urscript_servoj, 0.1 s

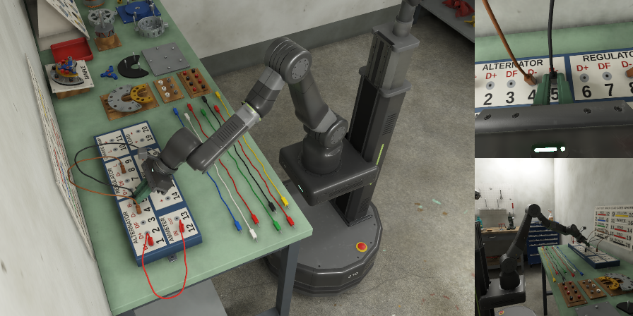R joints -14 36 78 -27 23 35, 755 69 62, 72 -1 -69, -1 -100 0, 11. Torso joints 274. Base. Camera 826 958 1146, -27 -62 -74, -91 42 -1
servoj([-0.2394, 0.6307, 1.3532, -0.4625, 0.4087, 0.6045])
rq_move(230)
set_torso([0.274])
set_base([0.000, 0.000, 0.0000])

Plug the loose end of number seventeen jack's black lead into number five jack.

servoj([-0.2401, 0.6295, 1.3528, -0.4574, 0.4125, 0.5997])
rq_move(195)
set_base([0.000, 0.000, 0.0001])
